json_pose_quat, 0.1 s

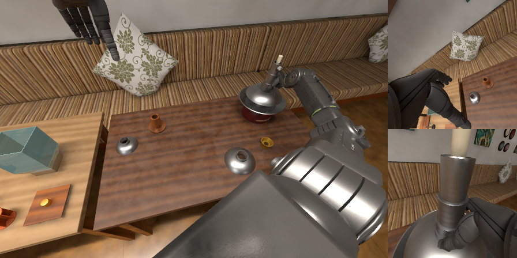R 436 -752 204, 53 18 -83, 33 -94 1, 55, tips 13 4 105, 20 71 105, 5 72 105, -9 36 47, -18 35 43. L 470 -93 544, 0 0 -100, -100 0 0, 81, tips 13 10 103, 18 -89 104, 3 -90 105, -11 -90 102, -24 -88 86. Camera 115 -49 668, 52 -37 -77, -58 -81 0
{"right": {"position": [0.436, -0.752, 0.204], "rotation": [0.046, -0.942, -0.163, -0.289], "gripper": 0.055, "thumb": [0.013, 0.004, 0.105], "index": [0.020, 0.071, 0.105], "middle": [0.005, 0.072, 0.105], "ring": [-0.009, 0.036, 0.047], "little": [-0.018, 0.035, 0.043]}, "left": {"position": [0.470, -0.093, 0.544], "rotation": [0.000, -0.707, 0.707, 0.002], "gripper": 0.081, "thumb": [0.013, 0.010, 0.103], "index": [0.018, -0.089, 0.104], "middle": [0.003, -0.090, 0.105], "ring": [-0.011, -0.090, 0.102], "little": [-0.024, -0.088, 0.086]}}

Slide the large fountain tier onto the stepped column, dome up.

{"right": {"position": [0.435, -0.752, 0.202], "gripper": 0.040, "thumb": [0.014, 0.025, 0.103], "index": [0.019, 0.061, 0.105], "middle": [0.005, 0.060, 0.103], "ring": [-0.009, 0.037, 0.047]}, "left": {"position": [0.470, -0.092, 0.544], "rotation": [0.000, -0.707, 0.707, 0.001]}}
